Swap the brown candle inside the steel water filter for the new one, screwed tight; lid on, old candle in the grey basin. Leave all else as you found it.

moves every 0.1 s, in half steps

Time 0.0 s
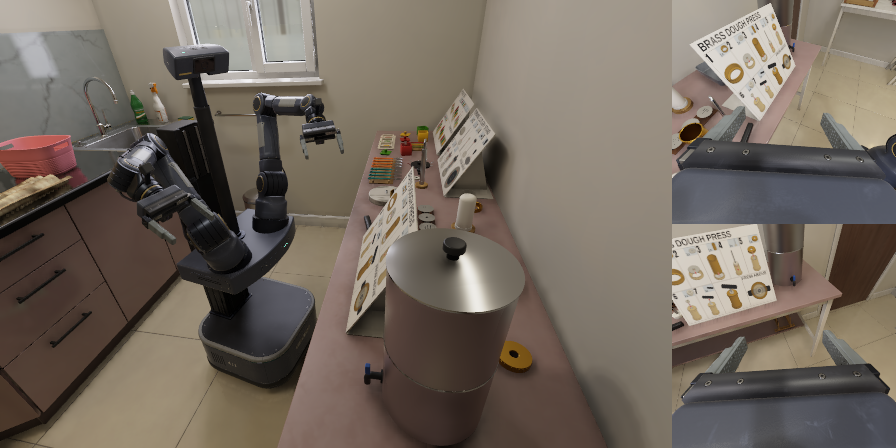C531 R407607424578547459454499411110e337587522 L485597518519549415402504480110e419575623

hold
R500498500 L500498500
R500490500e500492500 L500492500e500492500
R500482500e500480500 L500482500e500480500
R500472500e500470500 L500472500e500470500
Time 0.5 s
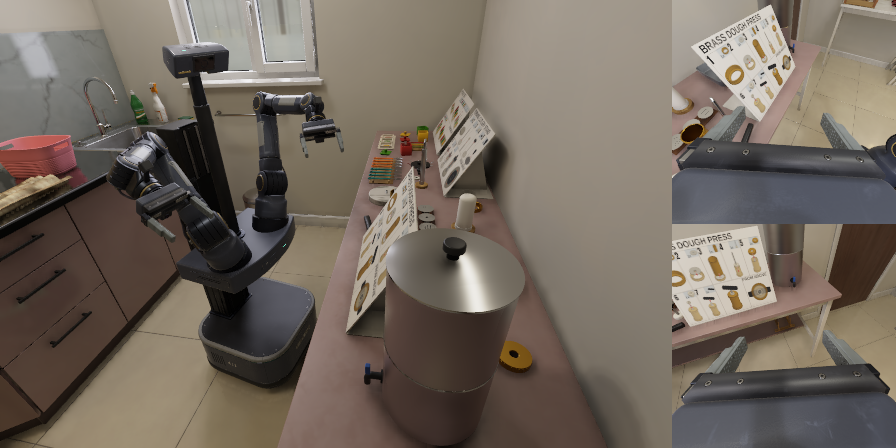C531 R407605424578547459454499411110e337585522 L485595519519549415402504480110e419574623

R500466500e500464500 L500466500e500464500
R500458500e500460500 L500458500e500460500
R500450500e502456499 L500448500e500456500
R499444498e504454499 L499444498e501456497
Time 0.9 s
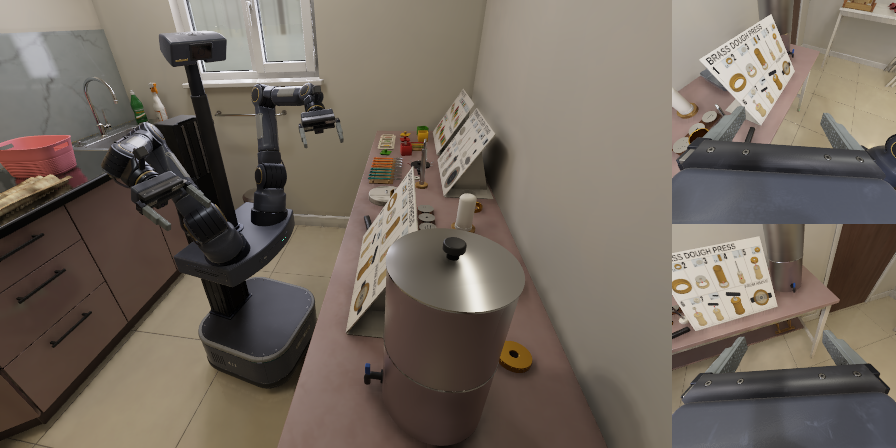C531 R407595424578547459454499411110e337576522 L485585519519549415402504480110e419565623

R499452498e502458499 L500452500e502458499
R500458500e500458500 L502458499e500458500
R501460502e498458501 L500458500e500456500
R500458500e500456500 L500458500e500456500
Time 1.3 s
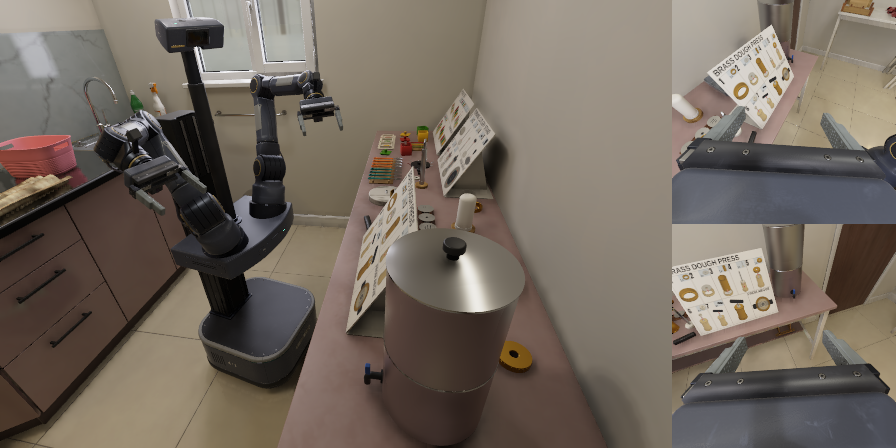C531 R407586424578547459454499411110e337567522 L485576518519549415402504480110e419556623

R500456500e500456500 L500456500e500458500
R500458500e500458500 L500458500e500458500
R500458500e500458500 L500458500e500458500
R499458498e499458498 L500458500e500456500
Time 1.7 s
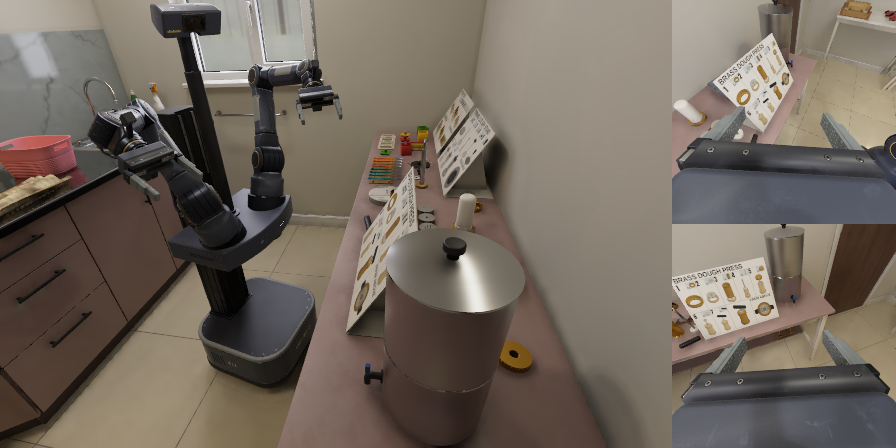C531 R407577424578547459454499411110e337558522 L485567519519549415402504480110e419547623

R500456500e499456498 L500456500e500456500
R500456500e500456500 L500454500e500456500
R500458500e500456500 L500456500e500456500
R500458500e500456500 L500458500e500456500
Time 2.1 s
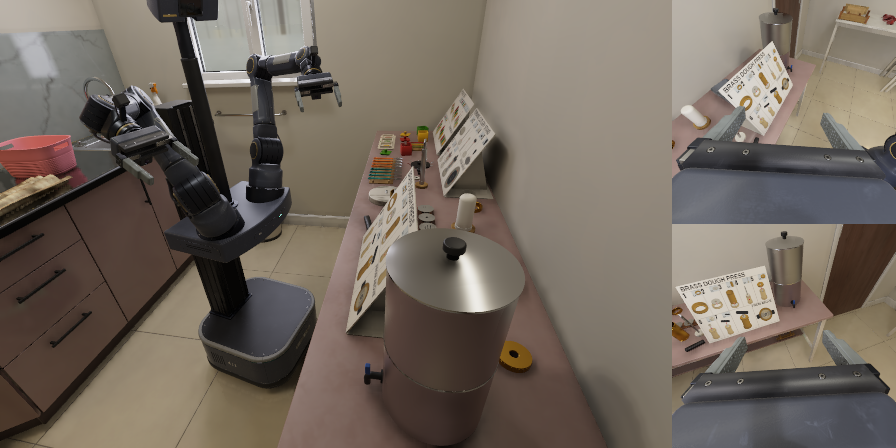C531 R407567424578547459454499411110e337549522 L485557519519549415402504480110e419538623

R500454500e500456500 L499456498e500456500
R500454500e500458500 L500456500e500458500
R502456499e500458500 L500456500e500458500
R502460499e500458500 L502458499e500458500
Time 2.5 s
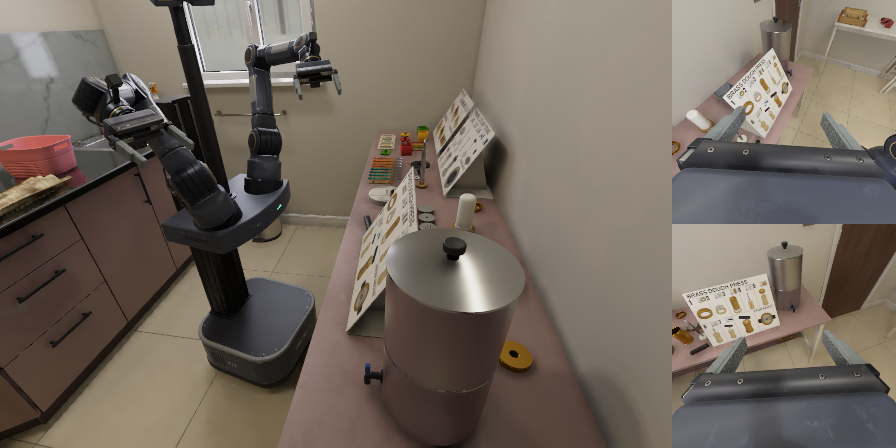C531 R407558424578547459454499411110e337539522 L485548519519549415402504480110e419528623

R500460500e500458500 L502458499e500456500
R499458498e500456500 L500458500e500456500
R499456498e500456500 L500456500e500458500
R500458500e500458500 L499458498e500458500
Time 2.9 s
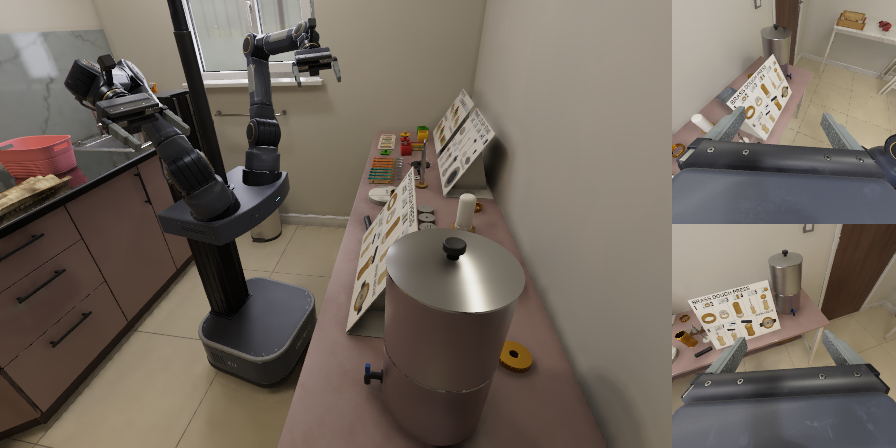C531 R407549424578547459454499411110e338530522 L485539519519549415402504480110e419519623

R500456500e500458500 L499458498e500458500
R500458500e500458500 L500458500e500458500
R500464500e498458501 L500462500e500458500
R500474500e496462500 L500472500e499460503
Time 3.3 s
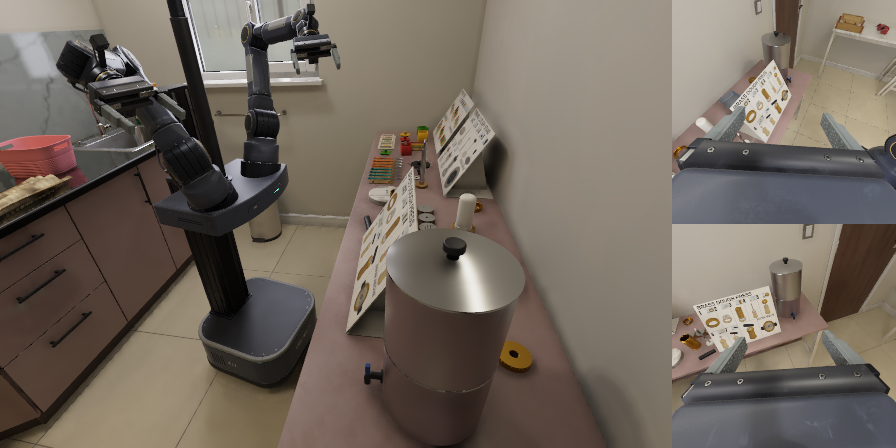C531 R407541424578547459454499411110e337521522 L485530518519549415402504480110e419510623

R500482500e497476499 L500482500e498474501
R500490500 Le500490500
hold
hold
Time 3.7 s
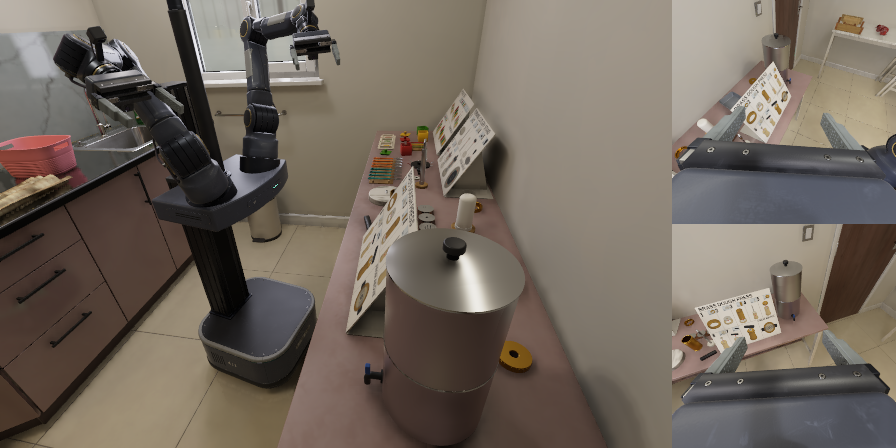C531 R407538424578547459454499411110e337518522 L485528518519549415402504480110e419507623

hold
B501499500
B505496498
B510491495
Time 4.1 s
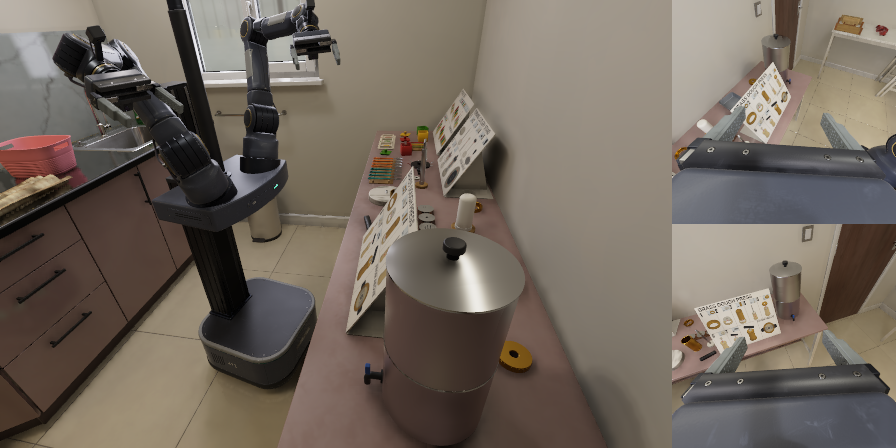C531 R407538423578547458453499412110e338518521 L485528517519549415402504480110e419507622

B517485492
B523479490
B529475487
B534470485
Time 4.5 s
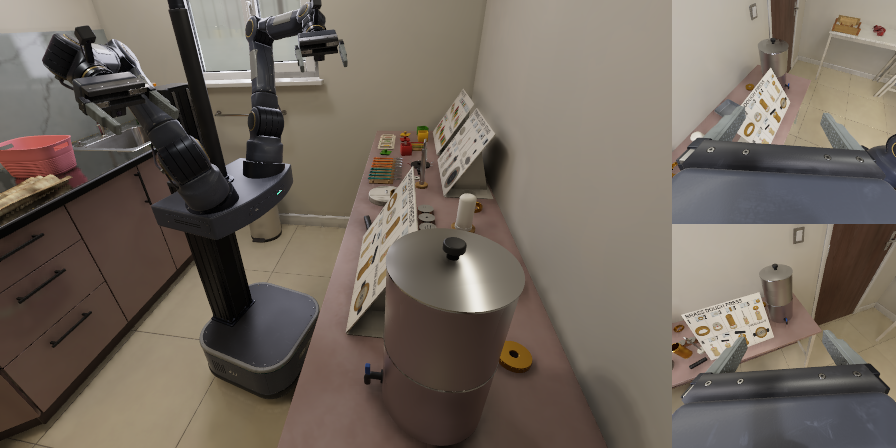C531 R409538409576547456450499413110e342518512 L491528501516549414401504484110e427507610

B538466483
B543460481
B546458479
B549456478
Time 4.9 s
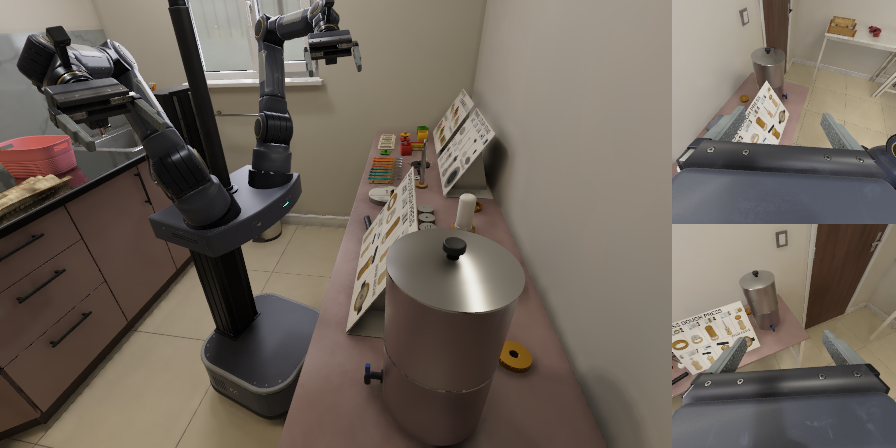C531 R412538386574547452446499416110e351518493 L499528472511549414401504489110e441507586

B552453476
B553451476
B554451476
B554451476
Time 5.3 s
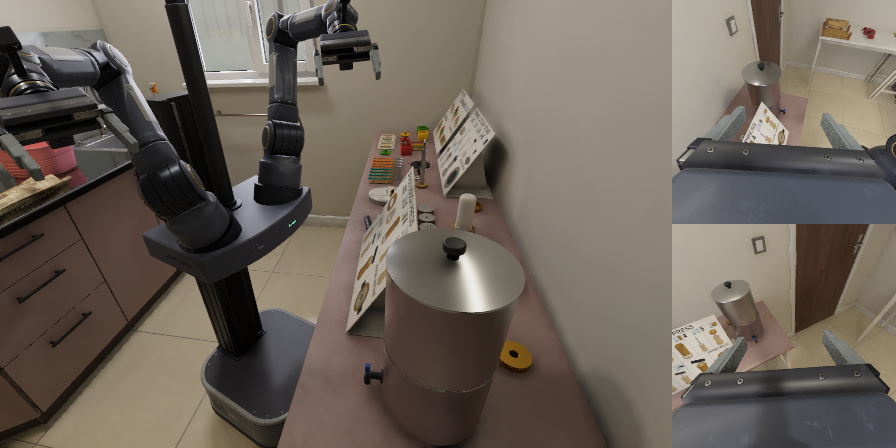C531 R414538360571547447440499420110e360518468 L506528441506549413400504496110e457507555

B552452476
B551454476
B548457478
B545459480
